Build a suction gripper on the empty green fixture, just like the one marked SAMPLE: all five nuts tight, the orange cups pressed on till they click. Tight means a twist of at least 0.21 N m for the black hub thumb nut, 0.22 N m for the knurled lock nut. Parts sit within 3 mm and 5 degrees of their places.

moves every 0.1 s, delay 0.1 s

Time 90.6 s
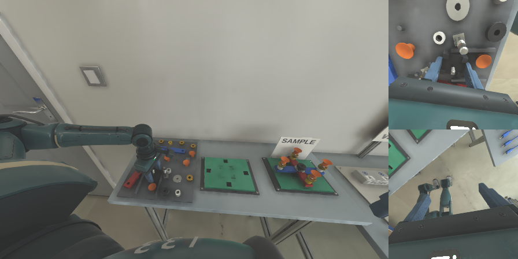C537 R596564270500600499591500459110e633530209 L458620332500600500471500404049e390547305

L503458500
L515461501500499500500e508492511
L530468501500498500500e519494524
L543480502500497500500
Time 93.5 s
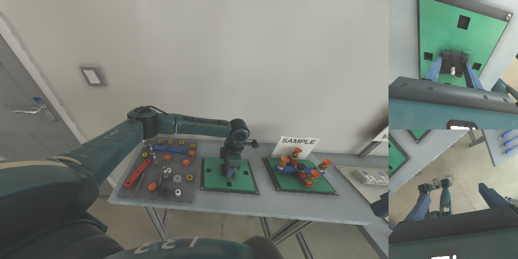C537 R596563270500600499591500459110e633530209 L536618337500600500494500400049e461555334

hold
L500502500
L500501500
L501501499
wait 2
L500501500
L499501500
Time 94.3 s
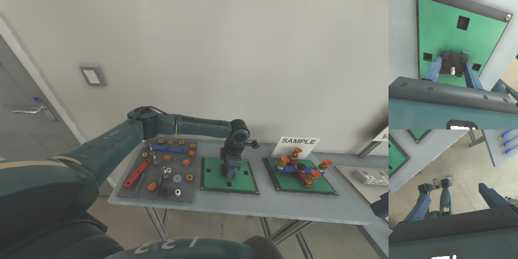C537 R596563270500600499591500459110e633530209 L536619336500600500494500400049e461555334

L499501501
hold
L500500500
hold
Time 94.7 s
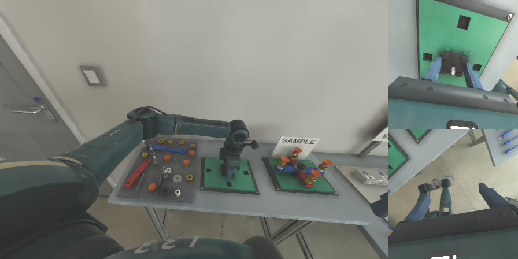C537 R596563270500600499591500459110e633530209 L536619336500600500494500400049e461556334

hold
hold
L500500500500500500511
hold
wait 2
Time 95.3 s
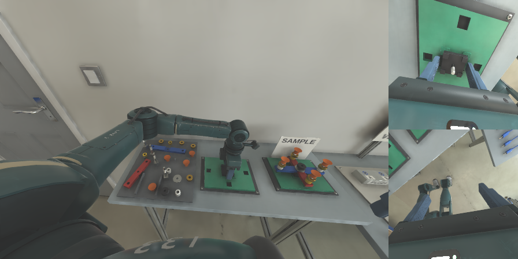C537 R596563270500600499591500459110e633530209 L536619336500600500494500400060e461556334

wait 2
L499490500
L496479501500499500500
L488468504
L478463506500498500500
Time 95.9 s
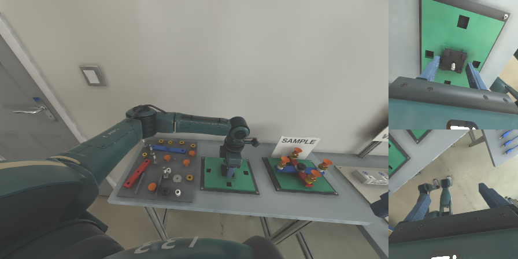C537 R596563270499600499591500459110e633530209 L534613337500600500494500400060e458552335

L468465509500497500500e468480504
L461472510500497500500e462482502
L456479512499497500500
L453485513499497501463
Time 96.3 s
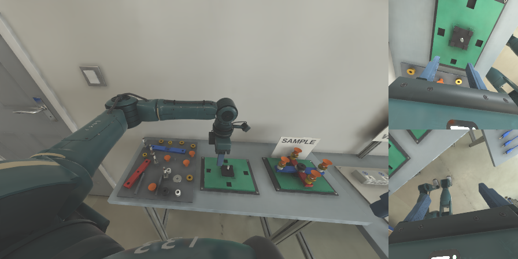C537 R596563270499600499591500459110e633530209 L519598341501600500498500400060e441544335

L452491513500496501500
L452496513500496500500
L451499513500496500500
L450500514500496501500e457495483
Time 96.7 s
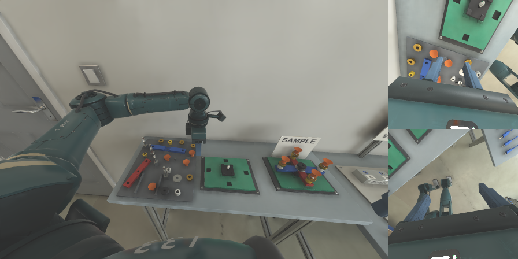C537 R596563270499600499591500459110e633530209 L501595345501600500503500400042e426543332

L450500514500497501500
L451500514500497500500
L451501513499496500500
L451501513500496501500
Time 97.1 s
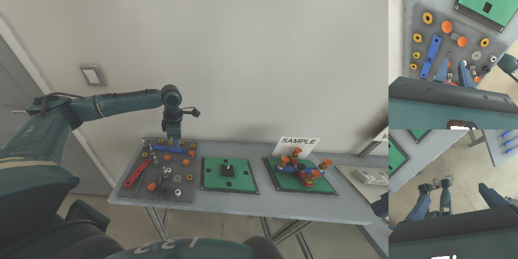C537 R596563270499600499591500459110e633530209 L479595351501600500509500400023e408543323

L451502513500497501500
L454503513500498500500
L460505511500498500500
L470506508
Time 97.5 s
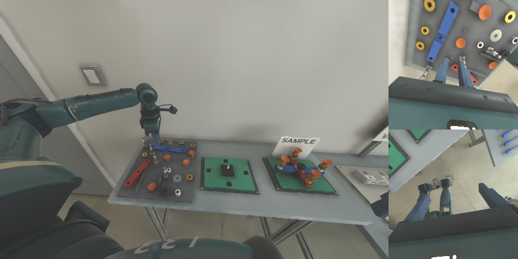C537 R596563270499600499591500459110e633530209 L455596357501600500514500401023e394542311

L482508505
L494508502
L499506501
L500502500
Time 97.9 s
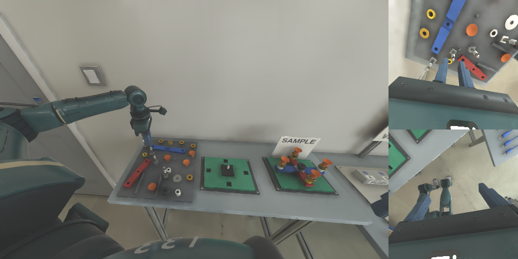C537 R596563270500600499591500459110e633530209 L449599359501600500514500401023e392543309

hold
hold
L500509500
L500519500
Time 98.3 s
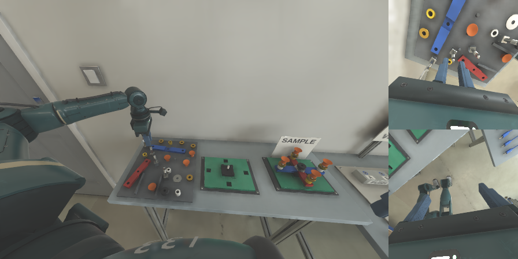C537 R596563270500600499591500459110e633530209 L448600359501600500514500401023e392543309

L500525500
L501526500e503502503
L501523500
L500517500
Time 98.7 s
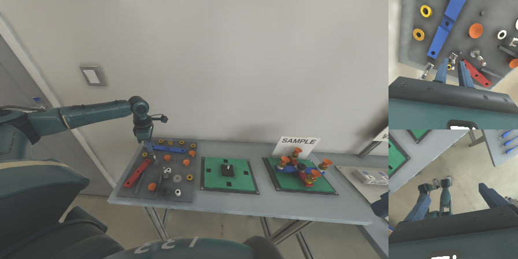C537 R596563270500600499591500459110e633530209 L449610359501600500514500401023e393545309

L500513500
L500508501
L500504500
hold
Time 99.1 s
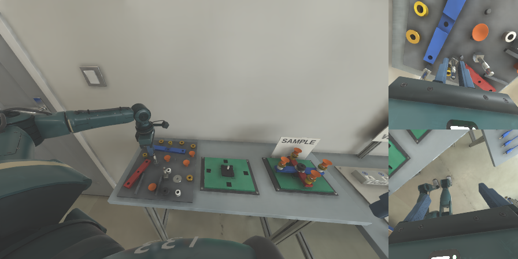C537 R596564270500600499591500459110e633530209 L449616359501600500514500401023e394546310

hold
L500500500500500500477
hold
hold
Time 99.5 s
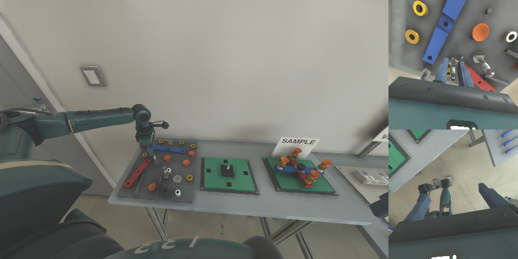C537 R596564270500600499591500459110e633530209 L449616359501600500514500401018e394546310

hold
hold
hold
L502489499
L507478498500499500500
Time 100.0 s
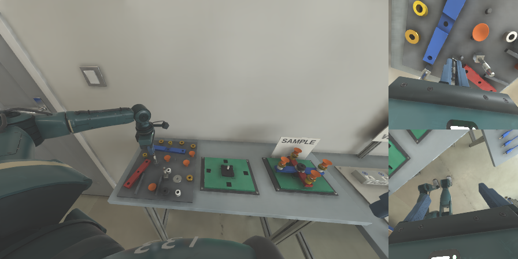C537 R596564270500600499591500459110e633530209 L449616359501600500514500401009e394546310

L520472495
L534471492501499499500
L544476490501498499500
L549483489500498499500e524498522
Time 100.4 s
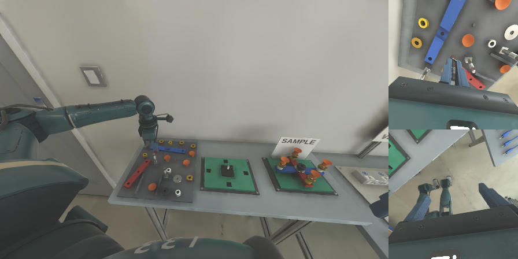C537 R596564270500600499591500459110e633530209 L459604356501600501516501401009e398545315

L552490488500498499500e529498524
L552494487501498499500
L552497487501498498500
L552498488501497498500
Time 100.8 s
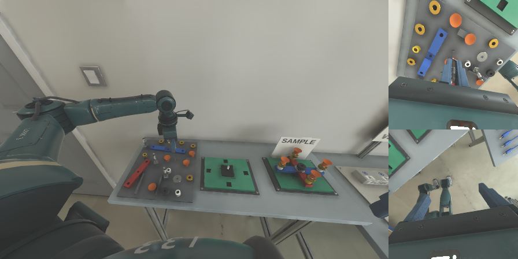C537 R596564270500600499591500459110e633530209 L482600351502600502519502402009e412545325

L551500488501497498500
L552500487501497498500e541502516
L552500488501497498500e544500514
L553500488502498498500e545501511
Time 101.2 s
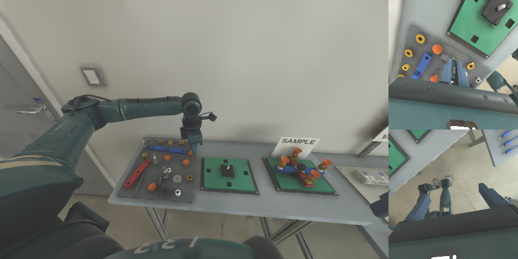C537 R596564270500600499591500459110e633530209 L505600346504600504524503403009e431546333

L552500488502498498500e546501508
L552499487501498498500
L552500487501498498500
L551502488501498498500
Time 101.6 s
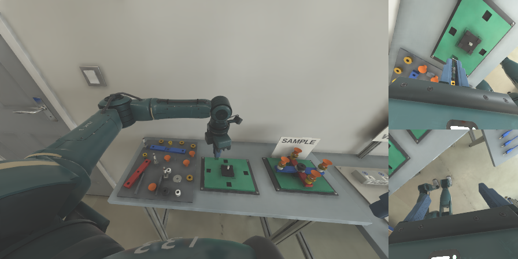C537 R596564270500600499591500459110e633530209 L529599341506600506527504404009e453547336

L550507488501498498500
L547511489
L538517491501499499500e535505491
L527520493
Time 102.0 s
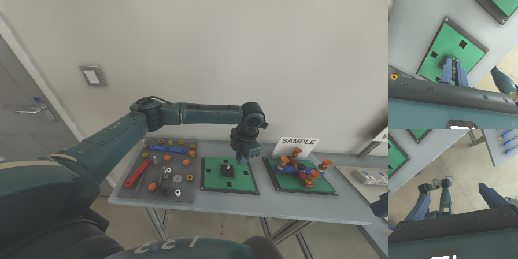C537 R596564270500600499591500459110e633530209 L548602337508599507530504405009e468549333

L514518497500499499500
L504513499
L500507500
hold
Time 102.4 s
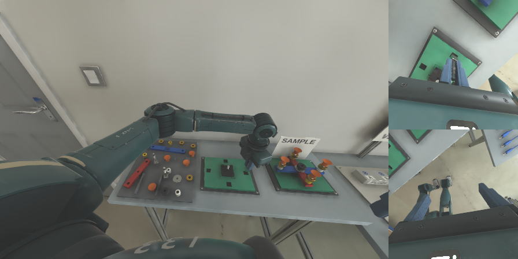C537 R596564270500600499591500459110e633530209 L555610335508599507531504405009e476551331

hold
hold
L500504501
L500509501
L500510500
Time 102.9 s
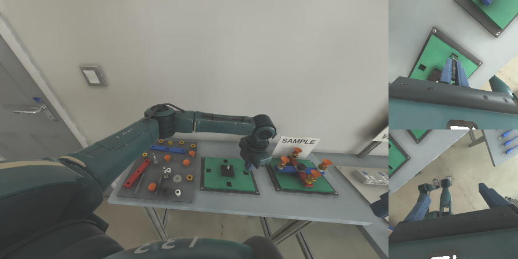C537 R596564270500600499591500459110e633530209 L555612335509599507531504405009e476553331

L499506499
L498503498
L497502498
L499503500498500502500
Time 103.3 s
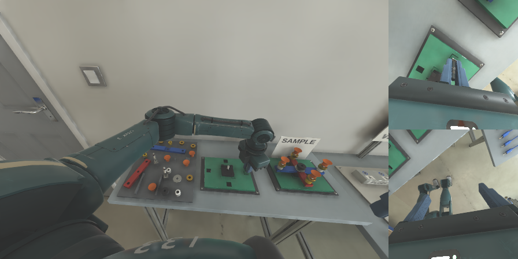C537 R596564270500600499591500459110e633530209 L555614334509599507531504405009e475554331

L501505501496500505500
L501507502495500507500
L501508502495500507500
L501503501497500504500
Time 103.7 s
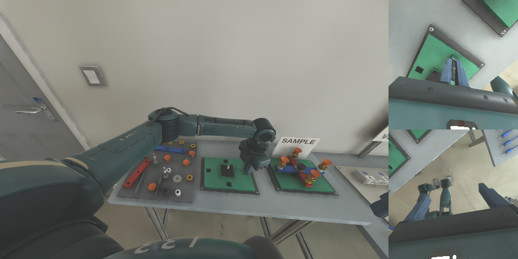C537 R596564270500600499591500459110e633530209 L555616335502600501531501405009e480555329

hold
hold
hold
L500500500500500500514
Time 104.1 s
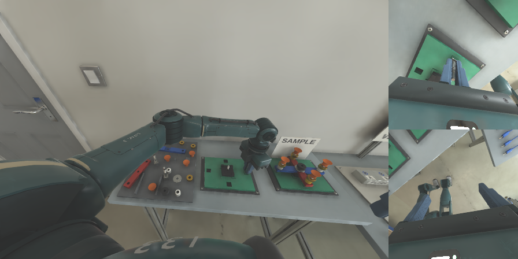C537 R596564270500600499591500459110e633530209 L555616335500600500531500405009e481555328

hold
hold
hold
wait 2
L500489500
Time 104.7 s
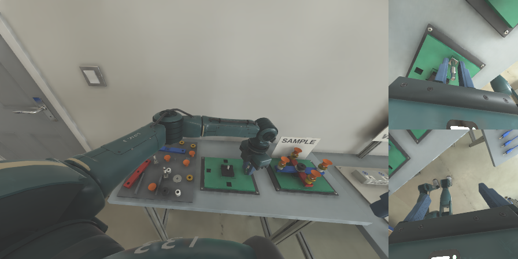C537 R596564270500600499591500459110e633530209 L555616335500600500531500405023e481555328

L499476501
L496463502
L490456503500499500500e491477507
L477460507e476477511
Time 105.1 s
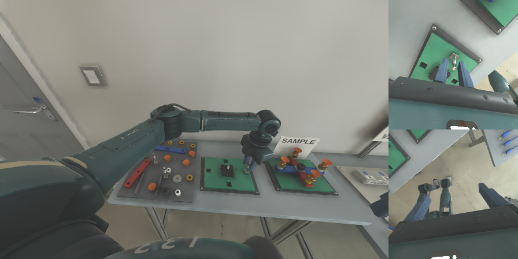C537 R596564270500600499591500459110e633530209 L555607336500600500531500405023e480550330

L463469512500498500500
L454482515499498500500
L450492516499498500500
L449499516499497501500
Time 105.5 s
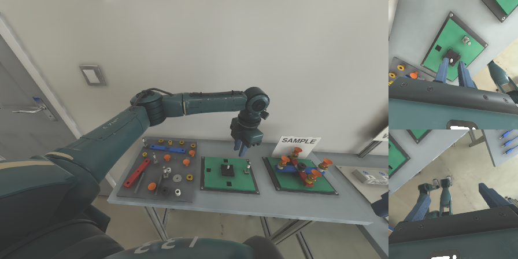C537 R596563270499600499591500459110e633530209 L537592341501600500533500406023e460543335

L449500516500497501500
L449500517500498501500e452497499
L449501517500497500500
L449500516500497500500
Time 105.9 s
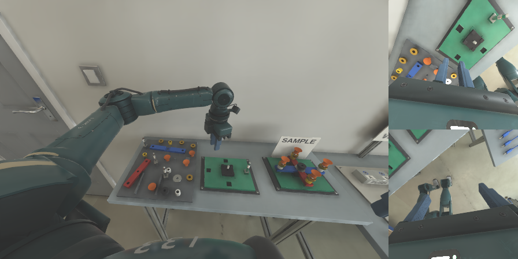C537 R596563270499600499591500459110e633530209 L515592348500600500537500407023e438543335

L448501516500497501500
L449500517500497501500
L449500517500497500500
L449500517499497500500
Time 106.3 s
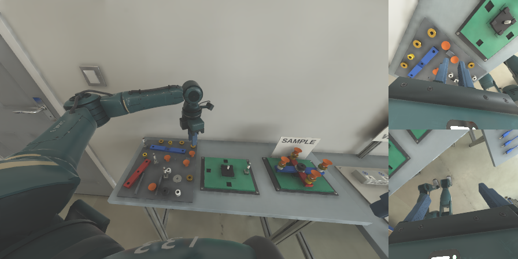C537 R596564270499600499591500459110e633530209 L492592355500600500541500409023e419544329

L449500517500497500500e465497482
L450500516500497501500e467495481
L449500516500497501500e471497481
L449500517500498500500e475498482
